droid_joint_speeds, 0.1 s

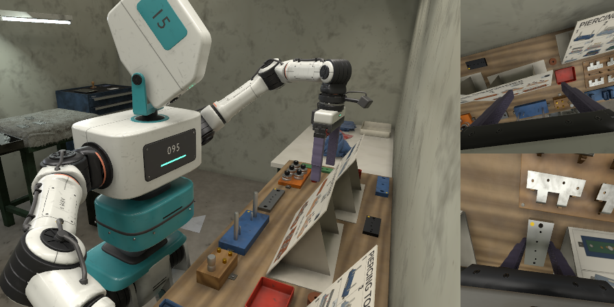R joints 91 41 -123 53 -69 54 0, 624 -418 20, 20 2 -98, -10 99 0, 56. L joints 136 35 -121 82 126 -95 38, 485 232 357, 0 0 -100, 0 -100 0, 128. Torso joints 393. Base. Camera 702 -623 687, -49 81 -33, 85 52 2

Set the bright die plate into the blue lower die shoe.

[0.44, 0.23, -0.02, 0.42, -0.11, 0.29, 0.23, 0.64, -0.02, -0.02, 0.00, -0.02, 0.00, 0.00, 0.00, 0.00, 0.001, 0.000, 0.000, 0.00]
